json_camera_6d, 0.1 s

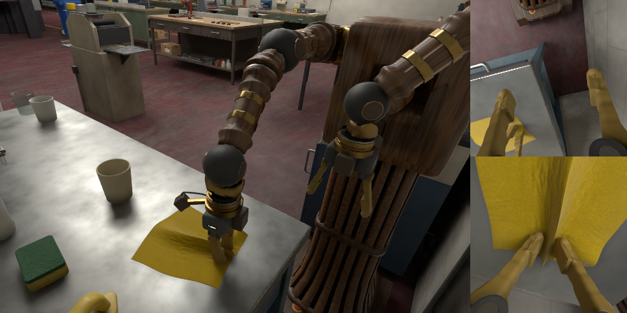R -26 194 582, -4 85 52, 42 -46 78, 17. L 216 88 586, -4 85 52, 80 34 -49, 100. Camera 1335, 4 -85 -52
{"right": {"position": [-0.026, 0.194, 0.582], "rotation": [-0.905, -0.249, 0.346, 0.425, -0.456, 0.782], "gripper": 0.017}, "left": {"position": [0.216, 0.088, 0.586], "rotation": [0.595, -0.401, 0.697, 0.803, 0.335, -0.493], "gripper": 0.100}}

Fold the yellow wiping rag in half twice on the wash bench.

{"right": {"position": [-0.025, 0.198, 0.584], "rotation": [-0.903, -0.249, 0.351, 0.429, -0.462, 0.776], "gripper": 0.009}, "left": {"position": [0.216, 0.088, 0.586], "rotation": [0.595, -0.401, 0.697, 0.803, 0.335, -0.493], "gripper": 0.100}}
